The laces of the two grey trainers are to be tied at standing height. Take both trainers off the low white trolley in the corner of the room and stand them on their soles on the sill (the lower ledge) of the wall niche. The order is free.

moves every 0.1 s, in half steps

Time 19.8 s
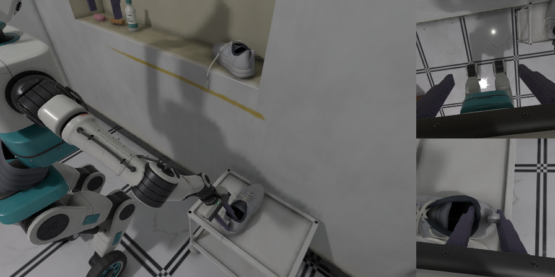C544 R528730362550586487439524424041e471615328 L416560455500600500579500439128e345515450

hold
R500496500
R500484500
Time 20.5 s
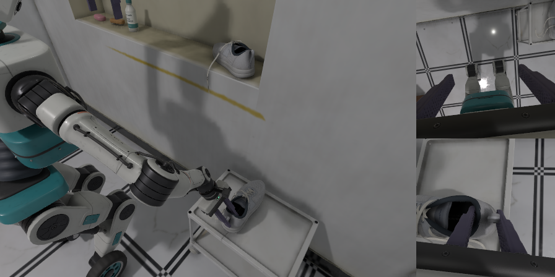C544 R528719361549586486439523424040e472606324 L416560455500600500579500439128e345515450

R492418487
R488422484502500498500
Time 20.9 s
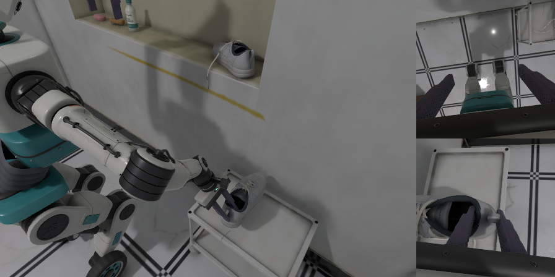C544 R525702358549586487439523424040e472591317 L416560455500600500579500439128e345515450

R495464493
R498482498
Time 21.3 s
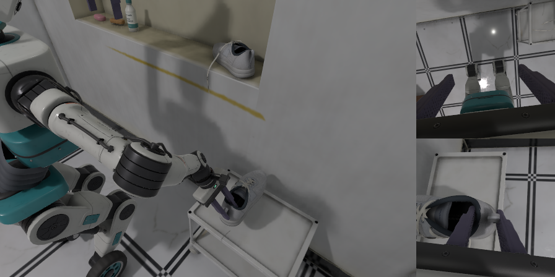C544 R525697357549586487439523424040e471587316 L416560455500600500579500439128e345515450

hold
R500498500503500496500
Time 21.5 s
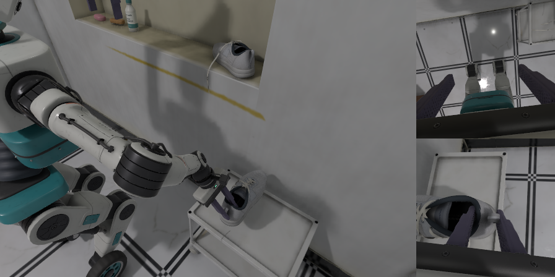C544 R525697357549586487439523424040e471587316 L416560455500600500579500439128e345515450

hold
hold
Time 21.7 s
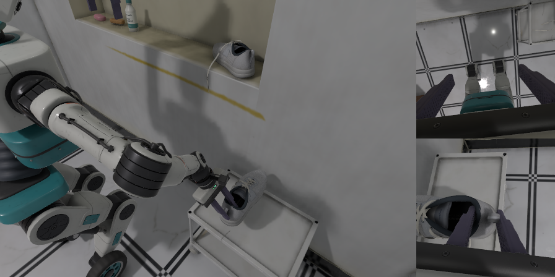C544 R525697357550586487439524424040e471587316 L416560455500600500579500439128e345515450

hold
hold
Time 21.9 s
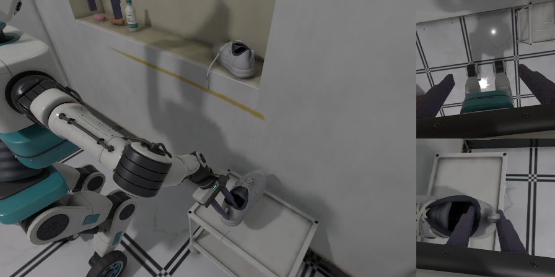C544 R524697357550586487439524424040e471587316 L416560455500600500579500439128e345515450

hold
hold
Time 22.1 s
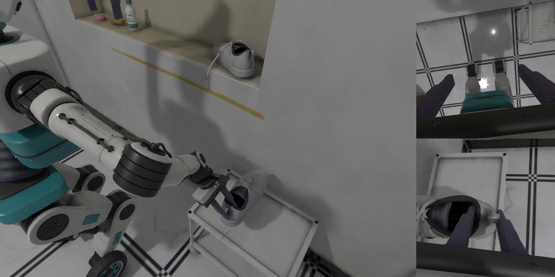C544 R525697357550586487439524424040e471587316 L416560455500600500579500439128e345515450

R494486515502494500500
R483470534502488502500
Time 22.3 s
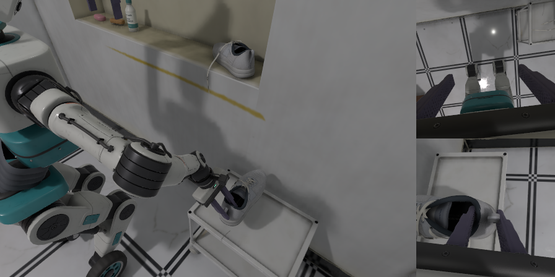C544 R524696358550586488440523423040e471586316 L416560455500600500579500439128e345515450

R475452555501480504500
R467440568503474508500
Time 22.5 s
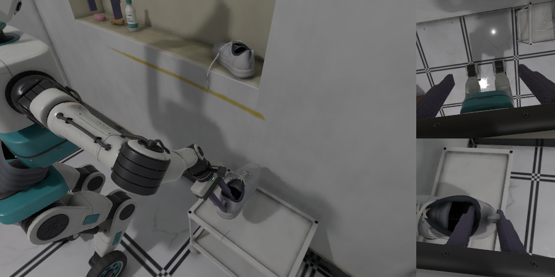C544 R522693362549587490444522420040e471584315 L416560455500600500579500439128e345515450

R462434576503472508500
R462430578503472506500
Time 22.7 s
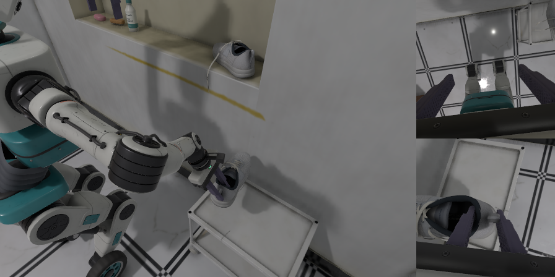C544 R518686370546589495452520415040e471581314 L416560455500600500579500439128e345515450

R461430580503470506500
R463428580505470507500
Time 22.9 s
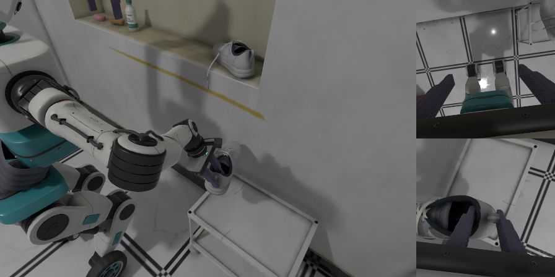C544 R512676381542591502464519408040e470580314 L416560455500600500579500439128e345515450

R463428580507470505500
R463428580508470503500
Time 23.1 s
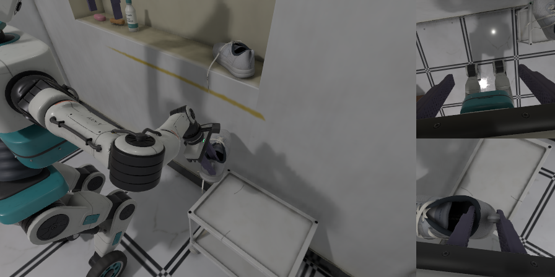C544 R508668389539592508475519405040e470580314 L416560455500600500579500439128e345515450

R463428580508472503500
R463428580507472505500
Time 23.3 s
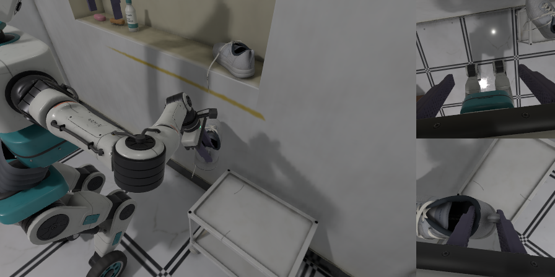C544 R504660398536592514486520403040e471582316 L416560455500600500579500439128e345515450

R465426578508472503500
R465426578508472501500
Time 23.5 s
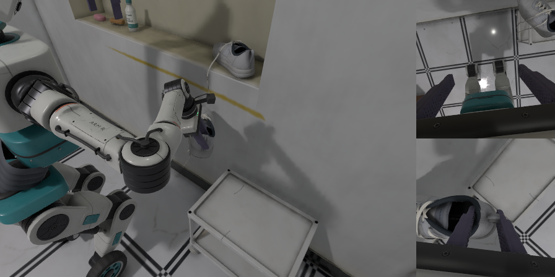C544 R500652407533593519496522402040e473586319 L416560455500600500579500439128e345515450

R465426580510472501500e522540545
R465424580510472501500e525532556
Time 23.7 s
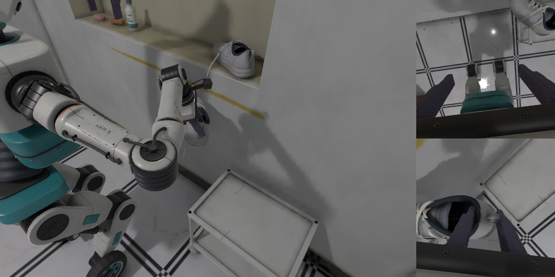C544 R496644415529592525507524403040e476592324 L416560455500600500579500439128e345515450

R465424578510472499500e524526562
R468424576512474500500e521522567
